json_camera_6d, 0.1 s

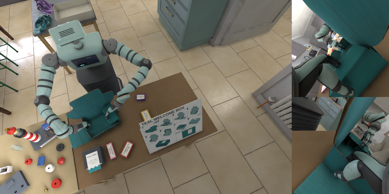R -445 223 1114, 1 36 93, 86 -48 18, 0, tips 12 33 104, 17 42 104, 3 41 105. L -242 131 1093, -3 64 77, 85 -39 36, 72, tips 13 2 104, 16 -83 104, 2 -82 104. Base. Camera 1878, -4 -45 -89
{"right": {"position": [-0.445, 0.223, 1.114], "rotation": [-0.516, -0.797, 0.314, 0.857, -0.484, 0.179], "gripper": 0.000, "thumb": [0.012, 0.033, 0.104], "index": [0.017, 0.042, 0.104], "middle": [0.003, 0.041, 0.105]}, "left": {"position": [-0.242, 0.131, 1.093], "rotation": [-0.527, -0.659, 0.536, 0.849, -0.390, 0.356], "gripper": 0.072, "thumb": [0.013, 0.002, 0.104], "index": [0.016, -0.083, 0.104], "middle": [0.002, -0.082, 0.104]}, "base": [0.000, 0.000, 0.000]}

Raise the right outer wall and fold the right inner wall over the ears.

{"right": {"position": [-0.444, 0.225, 1.116], "rotation": [-0.516, -0.799, 0.309, 0.857, -0.484, 0.179], "gripper": 0.000, "thumb": [0.019, 0.068, 0.082], "index": [0.015, 0.022, 0.092], "middle": [0.005, 0.029, 0.097]}, "left": {"position": [-0.234, 0.140, 1.118], "rotation": [-0.515, -0.669, 0.536, 0.851, -0.471, 0.231], "gripper": 0.058, "thumb": [0.013, -0.006, 0.105], "index": [0.017, -0.072, 0.106], "middle": [0.004, -0.077, 0.105]}, "base": [0.000, 0.000, 0.000]}
